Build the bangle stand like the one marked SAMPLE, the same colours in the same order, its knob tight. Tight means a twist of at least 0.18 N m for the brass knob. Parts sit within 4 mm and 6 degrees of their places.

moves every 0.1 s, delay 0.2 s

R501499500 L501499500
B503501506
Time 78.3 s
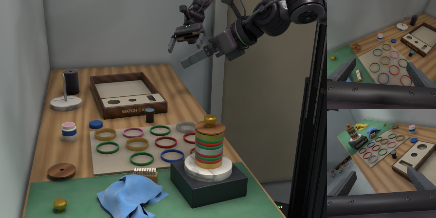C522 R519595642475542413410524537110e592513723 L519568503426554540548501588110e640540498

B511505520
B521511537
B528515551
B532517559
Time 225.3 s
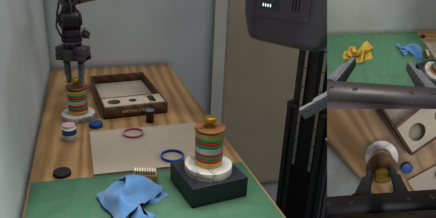C522 R423614596500600500598500481038e492529612 L560568399416554498498501600110e667563443

R502499501500449500500
R501499500500449500500
R501499499500449500500
R502499500500449500500
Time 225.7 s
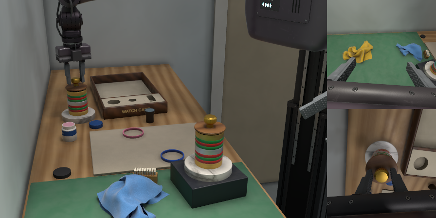C522 R423614596500600500583500556038e492528612 L560567399416554498498501600110e667563443

R502499500500449500500
R501499500500449501500
R501499500500450500500
R501498500500449500500
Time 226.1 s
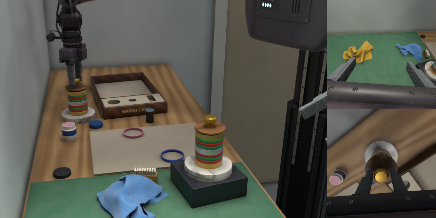C522 R423614596500600500519500598038e492527612 L560568398416554498498501600110e667563443

R502499500499449500500e498494499
R502499501500449500500
R501498500500453501500
R502499500500471500500
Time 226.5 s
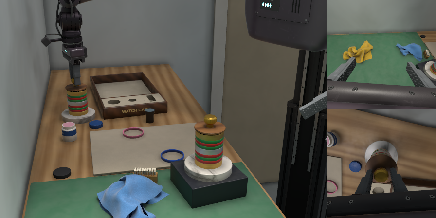C522 R423614596500600500445500583038e491526612 L560568399416554498498501600110e667563443

R501499500500490500500
hold
R501499500500500500486
hold
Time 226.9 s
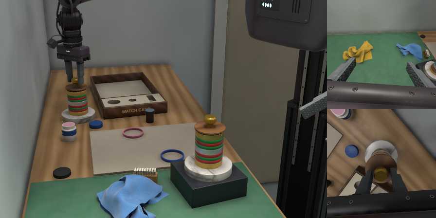C522 R423614596500600500414500550038e491525612 L560567399416554498498501600110e667563443

hold
hold
hold
hold
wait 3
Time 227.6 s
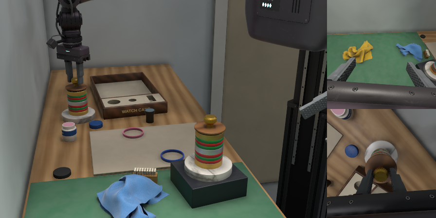C522 R423614596501600500414501550029e491525612 L560567399416554498498501600110e667563443

R500499501500500500493
R501499501500500500504
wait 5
R500499501500522500500
R500499501500545500500
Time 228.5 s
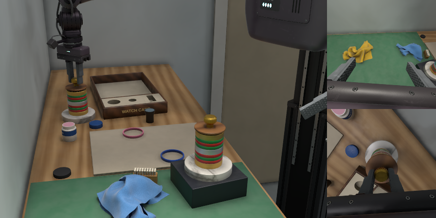C522 R423614595500600500413500550029e491525612 L560568398416554498498501600110e667563443

R501499501500552500500
R501499501500552501500
R501499501500552500500
R500499501500553500500
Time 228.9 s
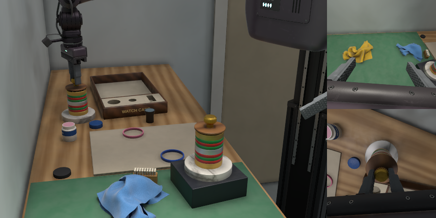C522 R423614595500600500450500587029e492526612 L560568398416554498498501600110e667563443

R500499501500553500500
R500499501500552500500
R501499501500552500500
R501499501500552500500
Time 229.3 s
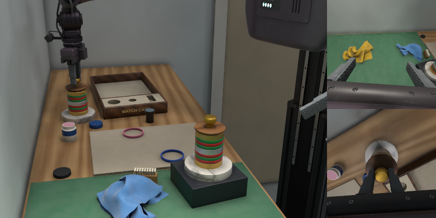C522 R423614596500600500528500596029e492527612 L560568398416554498498501600110e667563443

R500499501501552500500
R501499501501552500500
R501499501500553500500
R501499501500552500500
